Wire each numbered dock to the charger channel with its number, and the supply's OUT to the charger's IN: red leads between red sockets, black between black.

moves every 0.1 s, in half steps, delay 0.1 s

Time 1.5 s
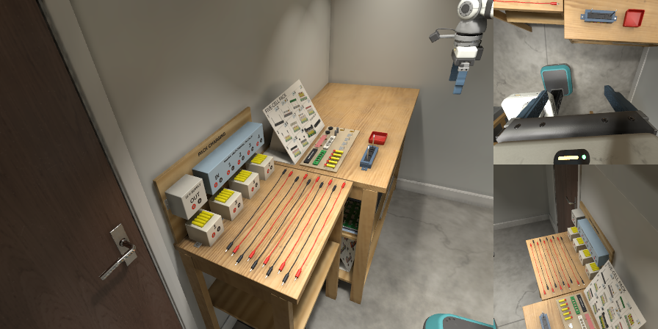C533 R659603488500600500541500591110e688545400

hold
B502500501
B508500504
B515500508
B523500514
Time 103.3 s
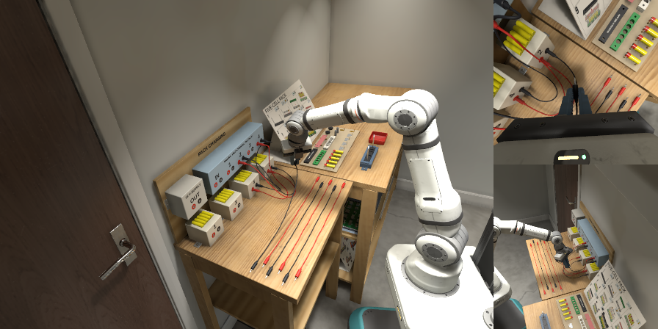C533 R527674509493594533598500520010e595591428

R455468517500460500500
R455468515500460500500
R455468515499460502500
R453466514499460502500
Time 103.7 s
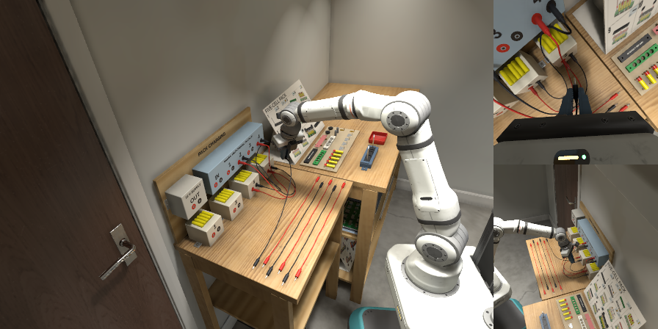C533 R518668512485594531590500544010e592593430

R455468515500460500500
R453472516502460501500
R453478516502460501500
R451490520500462500500
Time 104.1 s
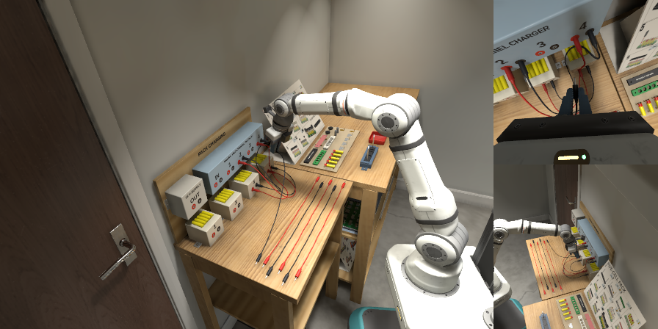C533 R507661516476594524571500570010e587596436

R451502522500464500500
R455514523500472500500
R462516521500480500500
R472514514499488502500
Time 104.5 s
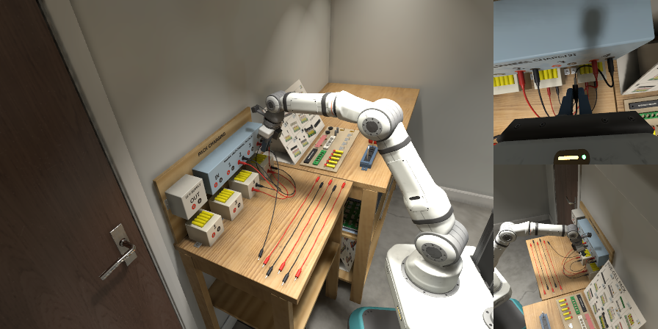C533 R498663520472594518555500584010e580603444

R484508510
R494502504502498501500
hold
R500500500500500500500
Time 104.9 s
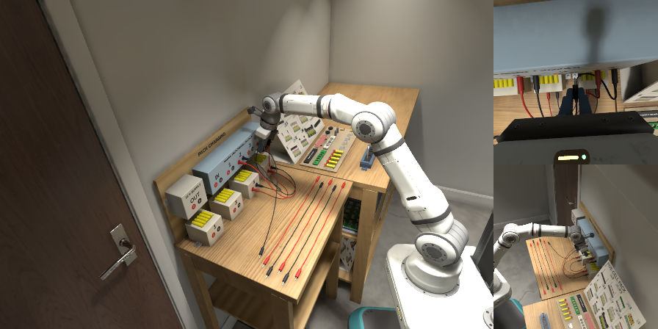C533 R496664522471594518552500585010e578604445

R501500498
hold
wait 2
R494498504
R489498507
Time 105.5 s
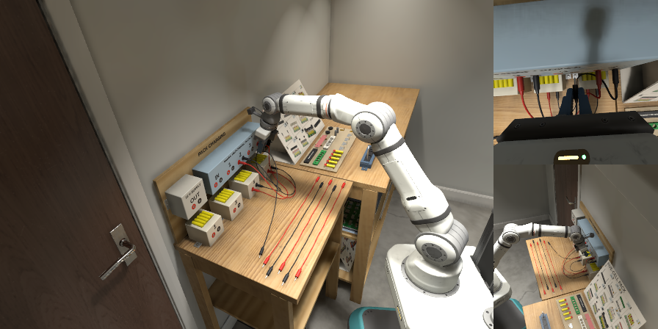C533 R495664522471594518552500585010e578605445

R486500510
R487500508
R484500510
R482500511
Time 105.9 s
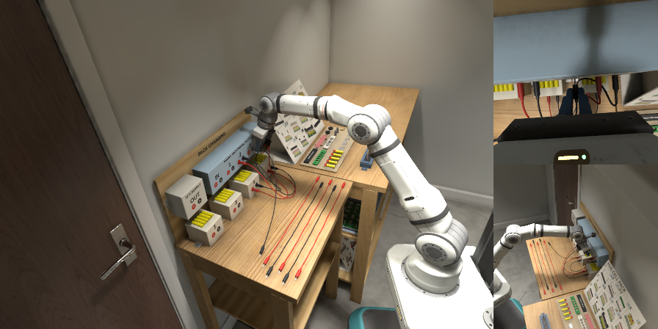C533 R493664524471594518553500585010e575607448

R480500510
R480500510
R479500512
R479500512
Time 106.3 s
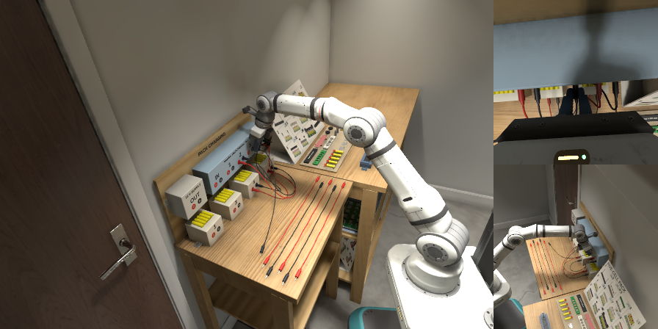C533 R491664525473595517553500585010e573610450

R482500509
R485500508
R493500502
R501500498
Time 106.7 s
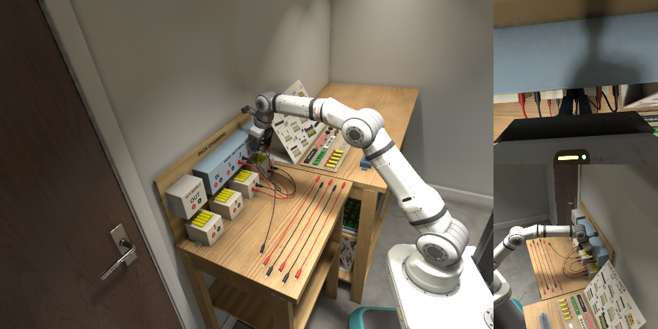C533 R491664525472595517553500585010e573610450

R503500497
hold
hold
R501498498500500500500
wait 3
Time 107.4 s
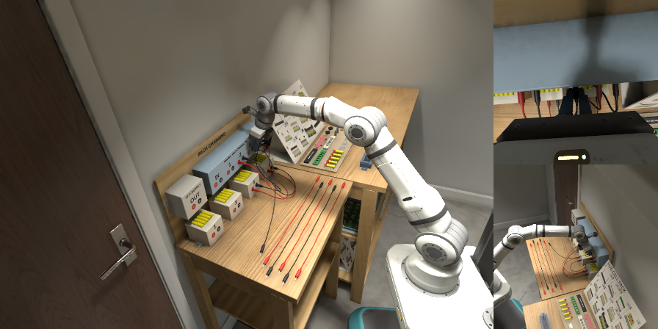C533 R491664525471594519553500585010e574609448

hold
hold
hold
hold
R500498500500500500511
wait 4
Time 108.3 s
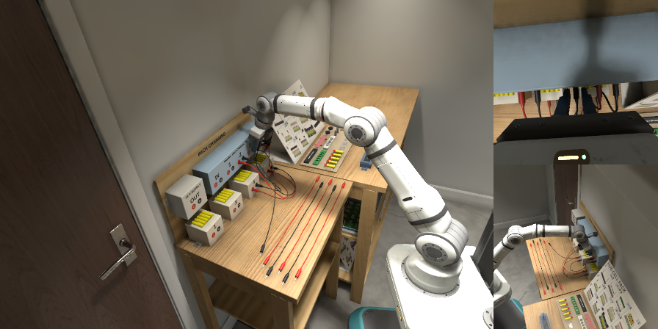C533 R491664525471594519553500585021e574609448

R503496499
R506490496498498499500
R514482488498494499500
R528478480500488500500
R535482463500480500500
